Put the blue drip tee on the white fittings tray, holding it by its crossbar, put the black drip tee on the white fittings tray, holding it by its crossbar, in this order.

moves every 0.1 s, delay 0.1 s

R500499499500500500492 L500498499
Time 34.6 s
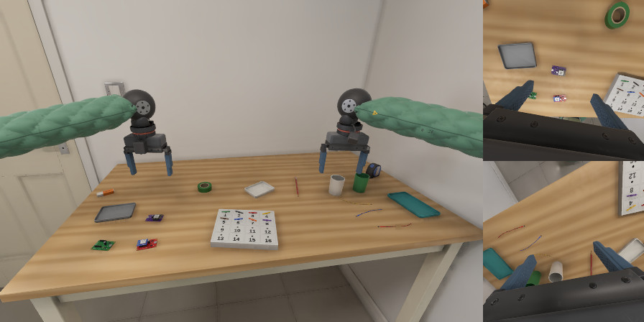C524 R581582411500600500400500506110e664545316 L427582409500600500600500495110e336544322

R496499498500503500500
R490500497500509500479
R481502496500513500500
R472504495500516500488
R462506494500518500500
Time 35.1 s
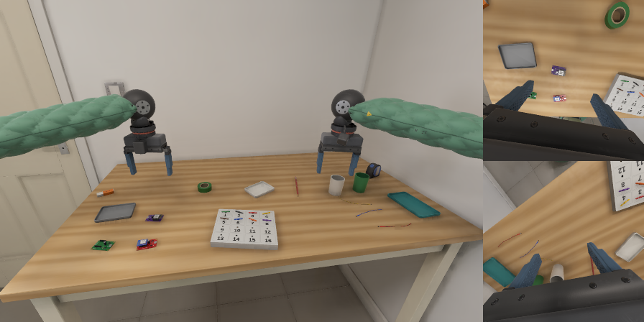C524 R573583410500600500403500524077e660545320 L427582409500600500600500495110e336544322

R455508493500518500488e477500524
R453510492500517500500e475500525
R452510492501517500488e474502525
R452512492501518501500e473503525
R453513492500518501488
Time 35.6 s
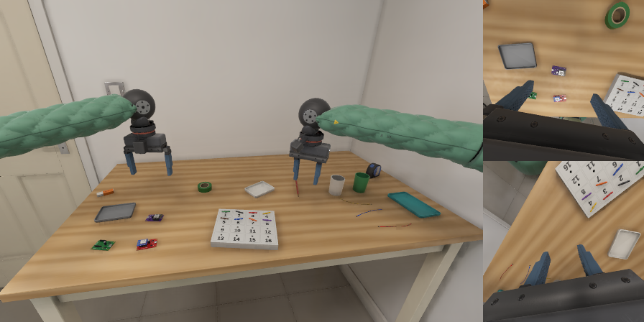C524 R547589406500600500417500555053e649544331 L427582409500600500600500495110e336544322

R452514492500518500500
R453515492500518500487
R455515493500518501500
R455517493500518501492e467507523
R455518492500518500500e464505523 L502498498
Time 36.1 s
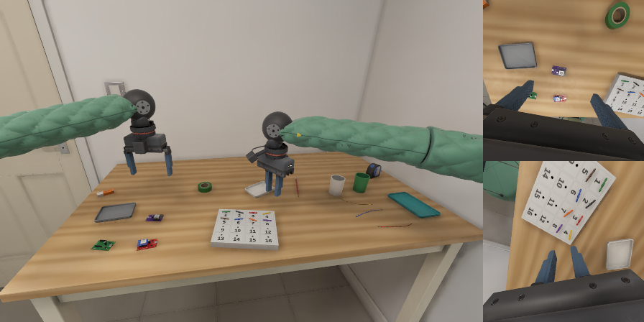C524 R521599403500600500440500580020e633545344 L427582409500600500600500495110e336544322

R455520492501518500500e464508522
R461521493501517501500e468513519
R468520494500517501500e471512516
R476518495500517501500
R484515496500515500500
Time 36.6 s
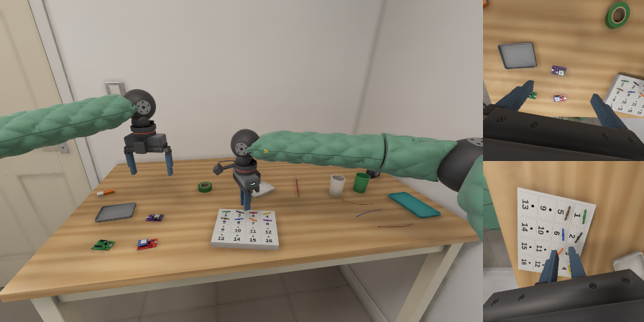C524 R501611400500600500470500595020e618548352 L427582409500600500600500495110e337544322

R491511498500513500500
R496506499501509500500
R499502499501505501500
hold
R502499499500500500500
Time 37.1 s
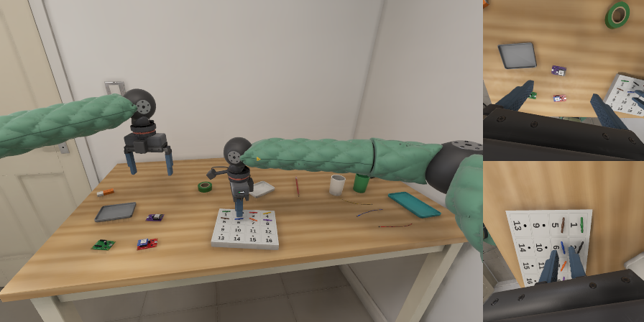C524 R498614399500600500485500599020e616550353 L427582408500600500600500495110e337544322

hold
R501499499
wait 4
R501498498
R502497498
hold
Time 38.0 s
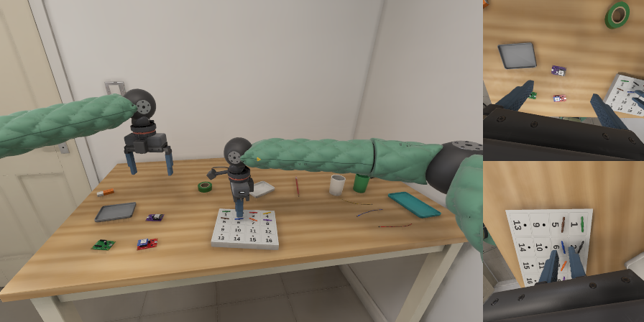C524 R498614399500600500485500599020e616550353 L427582409500600500600500495110e337544322

hold
hold
R500502500
R499507500500501500500
R499509500
R500509501
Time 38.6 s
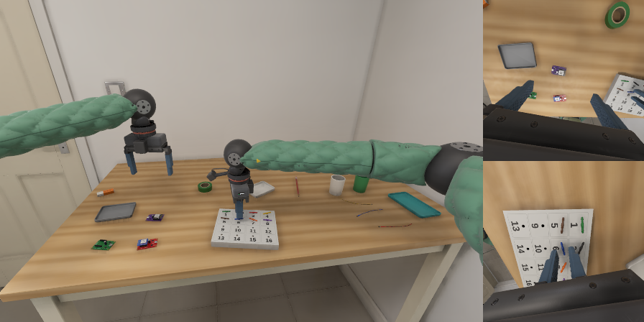C524 R498617400500600500485500599020e615551354 L427582409500600500600500495110e337544322

R501507500
R501505499
hold
R500500499
hold
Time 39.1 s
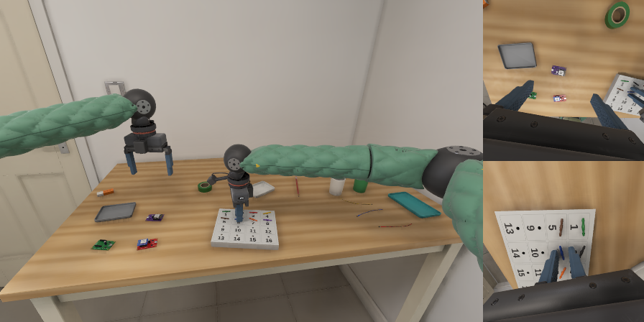C524 R498620400500600500485500599020e615553354 L427582408500600500600500495110e337544322

R501499499500500500480
hold
hold
hold
hold
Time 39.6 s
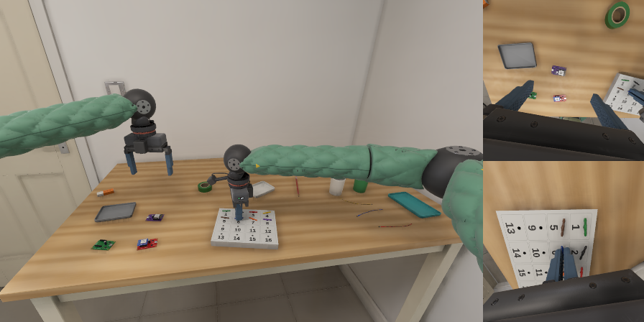C524 R498620400500600500485500599004e615553354 L427582409500600500600500495110e337544322

hold
hold
hold
hold
hold
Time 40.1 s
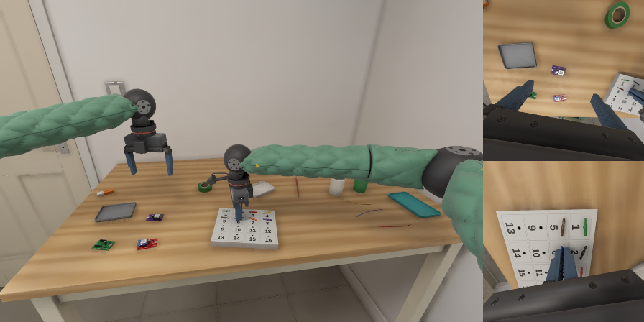C524 R498620400500600500485500599004e615553354 L427582409500600500600500495110e337544322

R501497499
R500491500
R500486501
R501489500
R501495499
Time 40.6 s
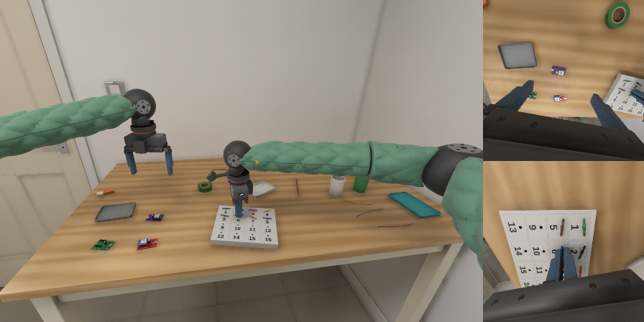C524 R498616400500600500486500599004e615551354 L427582408500600500600500495110e337544322

R501497499
hold
hold
hold
hold
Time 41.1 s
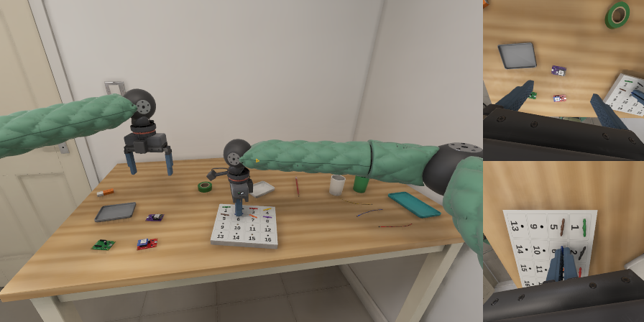C524 R498616401500600500486500599004e615551354 L427582408500600500600500495110e337544322

R501502498
R501506498
R501506499
R500503500
R500502499
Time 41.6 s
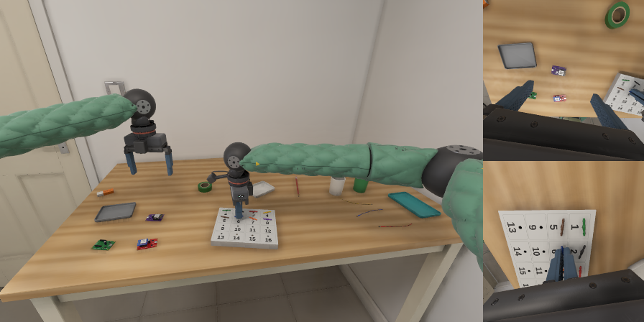C524 R498619401500600500486500599004e615553354 L427582409500600500600500495110e337544322

R501499499
R501493500
R501487502
R500489501
hold
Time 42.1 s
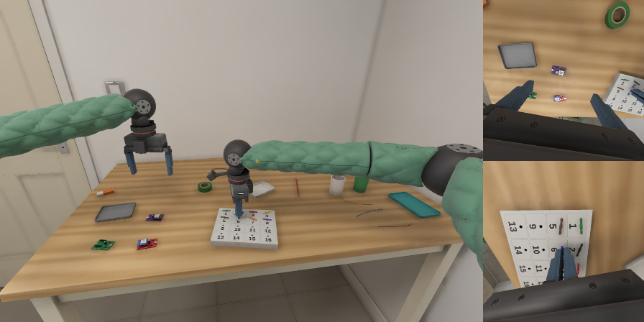C524 R497616401500600500486500599004e615552354 L427582408500600500600500495110e337544322

R501499499
hold
hold
hold
hold
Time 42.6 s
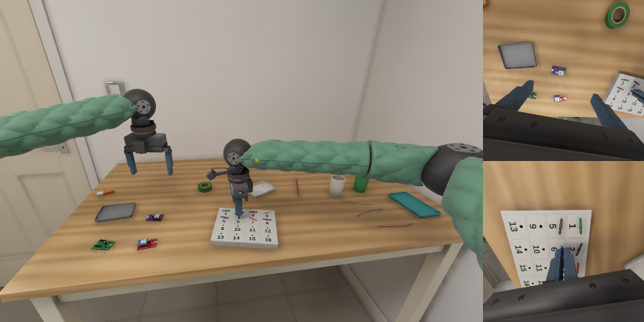C524 R498616401500600500486500599004e615552354 L427582409500600500600500495110e337544322

hold
hold
hold
hold
hold
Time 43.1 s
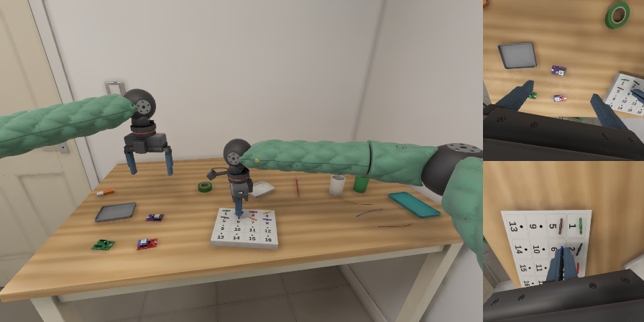C524 R498616401500600500485500599004e615552354 L427582409500600500600500495110e337544322

hold
hold
hold
hold
hold
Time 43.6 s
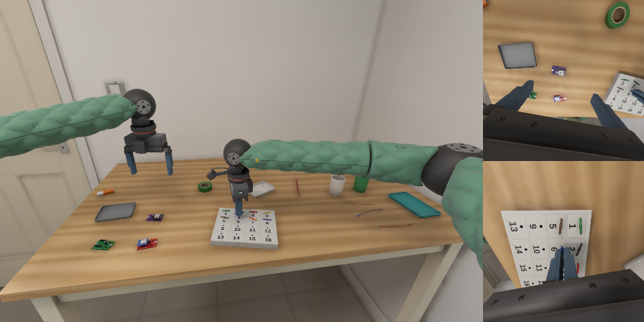C524 R498616401500600500485500599004e615552354 L427582409500600500600500495110e337544322

hold
hold
hold
hold
hold
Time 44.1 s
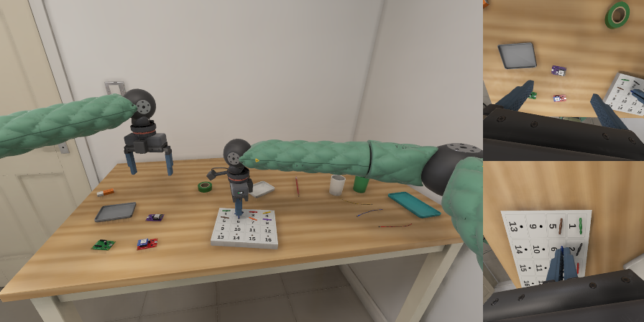C524 R498616401500600500485500599004e615552354 L427582409500600500600500495110e337544322

hold
hold
hold
hold
hold
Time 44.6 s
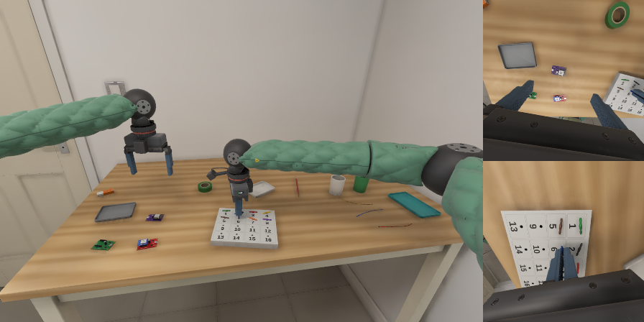C524 R498616401500600500485500599004e615552354 L427582409500600500600500495110e337544322

hold
hold
hold
hold
hold
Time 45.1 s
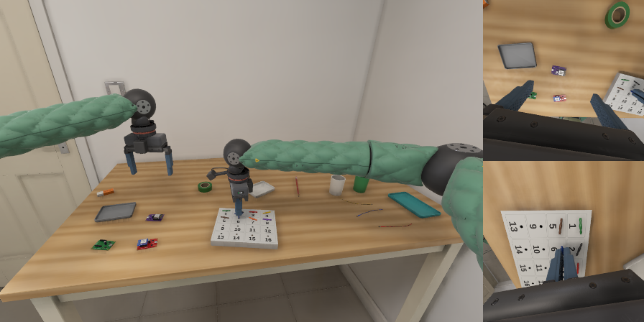C524 R498616401500600500485500599004e615552354 L427582409500600500600500495110e337544322

hold
R501491500
R503483504501500500500
R509482515503500501500
R515485527506500501500
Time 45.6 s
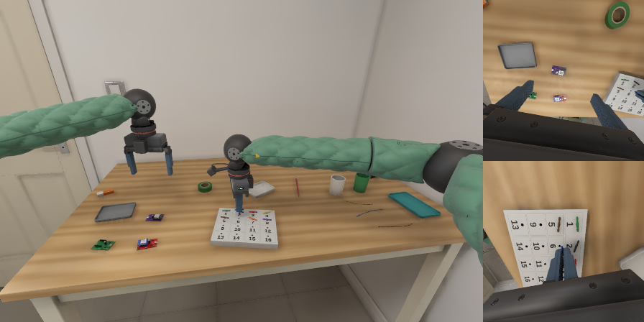C524 R499611404500600502485498599004e616549353 L427582408500600500600500495110e337544322

R520489537508500501500e504497498
R523492543510500502500e504497498
R523496544511500502500e505503498
R523499545512500502500
R523502544512500501500
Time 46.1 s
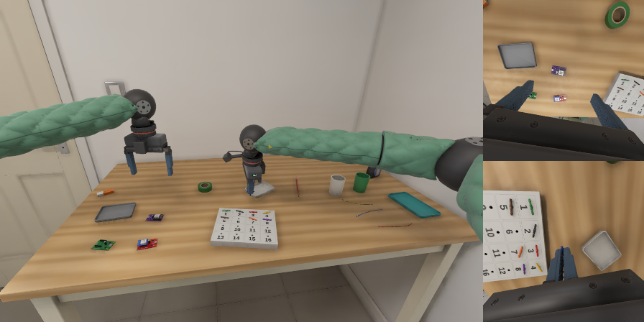C524 R510609428497598519486481597004e620548351 L427582409500600500600500495110e337544322

R523504544512500501500
R522506544511500502500
R521508541511500502500
R519510536512500502500
R515511529512500502500
